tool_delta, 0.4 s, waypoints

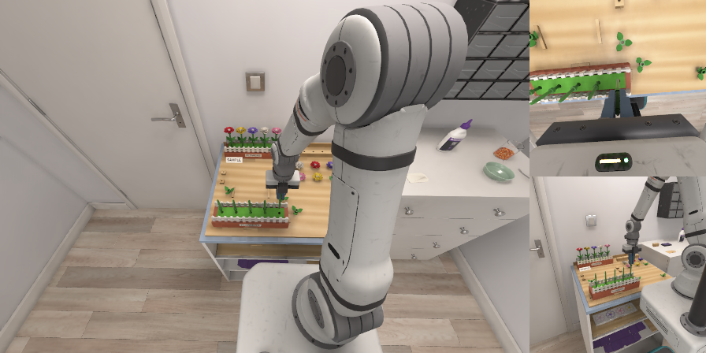R 60 614 406, 1 100 0, 100 -1 -1, 7. Base. Head 2 51. Camera 793, 0 78 63, 100 0 0

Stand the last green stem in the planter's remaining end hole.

R501501504500500500493 B500500500 E499500
